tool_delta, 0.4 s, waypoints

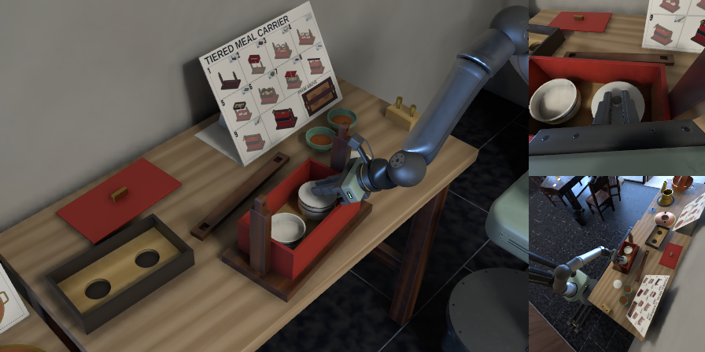R 137 961 1024, -73 59 36, 44 0 90, 15. Base. Camera 1849, 1 67 74, 100 -1 0

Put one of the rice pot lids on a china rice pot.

R494500504500500500486 B500501500
